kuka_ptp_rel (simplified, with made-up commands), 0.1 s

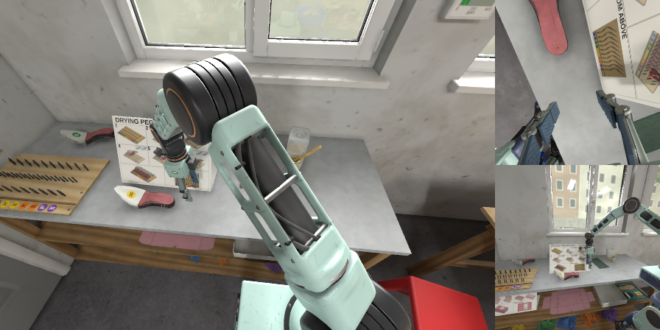R joints -48 47 -1 87 -1 47 139, 417 399 121, 1 -4 -100, 100 -3 1, 74. Torso joints 407. Base. Head 6 49. Camera -2 143 760, 66 7 -75, 10 -99 0

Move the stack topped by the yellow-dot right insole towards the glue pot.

PTP_REL {A1 0.05, A2 0.00, A3 0.02, A4 0.00, A5 0.01, A6 0.00, A7 -0.05}
SET_base({forward -0.8, left 17.0, turn_left -0.01})
